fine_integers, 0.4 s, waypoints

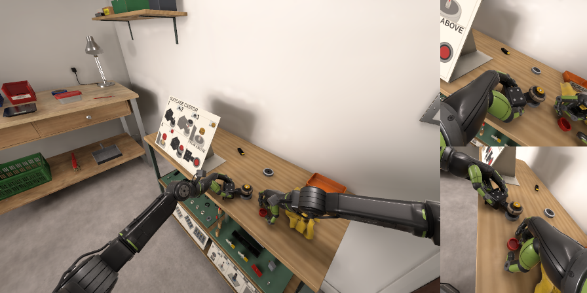R 493 -173 13, -4 29 -96, 99 16 1, 26, tips 16 18 106, 16 75 108, 6 44 74, -10 40 66, -21 39 59. L 592 -55 31, -8 -82 -57, -99 11 -2, 45, tips 17 -17 124, 25 -77 126, 7 -77 125, -10 -43 56, -22 -41 51. Base. Camera 109 -4 575, 83 -2 -56, -3 -100 0
49287,-17274,1275,-18834,-22167,-2832,2617,1626,1826,10612,1619,7519,10788,594,4369,7398,-1000,4048,6587,-2108,3894,5949,59238,-5522,3119,15233,-17226,8209,4511,1726,-1684,12417,2538,-7707,12556,675,-7684,12540,-995,-4275,5559,-2179,-4133,5072,0,0,0

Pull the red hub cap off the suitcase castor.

49343,-17363,125,-18838,-22246,-2816,2638,1621,1837,10605,1612,7513,10792,570,4383,7379,-1003,4053,6594,-2076,3890,5947,59106,-5498,2118,15284,-17228,8058,3002,1926,-6683,10222,2157,-5034,11850,524,-5180,11656,-1011,-4257,5560,-2140,-4134,5079,17,11,0
